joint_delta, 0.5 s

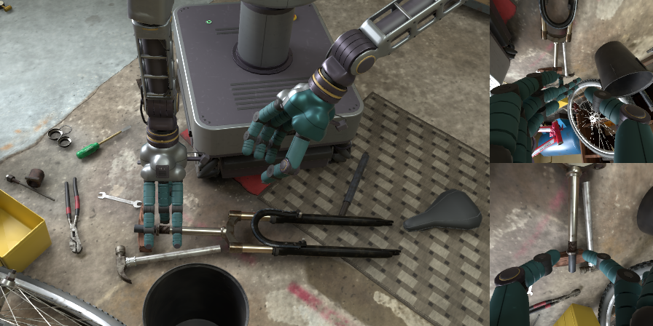R joints 31 107 -21 72 -13 -23 -3, 466 -379 127, 25 -4 -97, 96 -13 25, 47, tips 0 -39 231, 37 164 207, 0 37 234, -37 164 206. L joints 42 105 41 93 61 -33 69, 559 -131 399, 9 -50 -86, 99 0 10, 56, tips 0 44 232, 37 -41 235, 0 -40 234, -37 -41 234. Torso joints 20. Camera 1372 -420 1402, -62 18 -76, 20 98 7

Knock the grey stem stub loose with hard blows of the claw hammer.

R514541499418500537501495t500501500i500501500m500498500r500501500 L500500500500499500500501t500501500i500500500m500500500r500500500
